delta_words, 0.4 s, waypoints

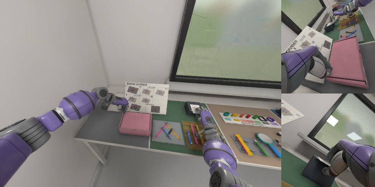R 430 564 458, 11 57 81, 8 -82 57, 25, tips 15 27 124, 21 66 125, 4 67 126, -13 67 121. L -116 511 423, 0 100 2, -90 1 -43, 0, tips 15 -41 124, 21 -51 126, 4 -49 125, -13 -51 122. Base. Camera 636, 0 64 77, 100 0 0

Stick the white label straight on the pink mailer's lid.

R right 0 tipaway 0 close 15t500508500i500492500m500490500r500494500 L right 1 up 1 away 1 tipaway 0t501496499i500503499m500501500r500500500 B501500500
